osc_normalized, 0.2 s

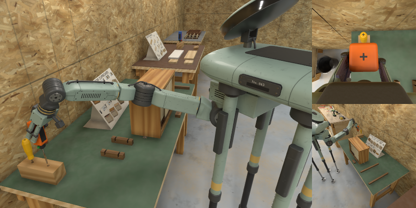R 593 702 239, 43 36 -83, 61 -79 -3, 41. Base. Camera -295 719 731, 74 -51 -45, -58 -82 -2

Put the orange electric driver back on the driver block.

[-0.009, 0.000, -0.051, -0.011, -0.017, -0.014, 0.67, 0.000, 0.000, 0.000]
